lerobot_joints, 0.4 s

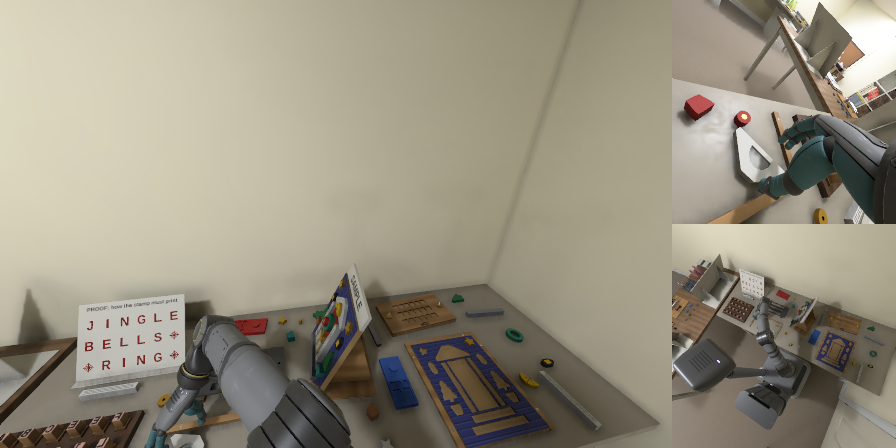R joints -61 40 -26 76 55 76 -108, 334 408 56, 0 0 -100, -64 77 0, 51, tips 13 7 105, 20 71 105, 5 72 105. Torso joints 406. Base. Camera 31 144 635, 91 -15 -39, -17 -99 0
{"j1.pos": -60.6, "j2.pos": 39.8, "j3.pos": -25.7, "j4.pos": 75.6, "j5.pos": 55.3, "j6.pos": 76.3, "j7.pos": -107.9, "grip.pos": 64, "thumb_x.pos": 12.6, "thumb_y.pos": 7.3, "thumb_z.pos": 104.8, "index_x.pos": 19.9, "index_y.pos": 70.7, "index_z.pos": 105.3, "middle_x.pos": 5.4, "middle_y.pos": 71.6, "middle_z.pos": 104.9, "t1.pos": 406.1, "forward.pos": 0.0, "left.pos": 0.0, "turn_left.pos": 0.0}

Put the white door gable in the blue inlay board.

{"j1.pos": -60.9, "j2.pos": 39.3, "j3.pos": -25.0, "j4.pos": 79.9, "j5.pos": 55.8, "j6.pos": 73.3, "j7.pos": -110.6, "grip.pos": 65, "thumb_x.pos": 12.6, "thumb_y.pos": 7.1, "thumb_z.pos": 104.7, "index_x.pos": 19.9, "index_y.pos": 71.7, "index_z.pos": 105.3, "middle_x.pos": 5.4, "middle_y.pos": 72.6, "middle_z.pos": 105.8, "t1.pos": 406.1, "forward.pos": -0.1, "left.pos": -0.2, "turn_left.pos": 0.0}
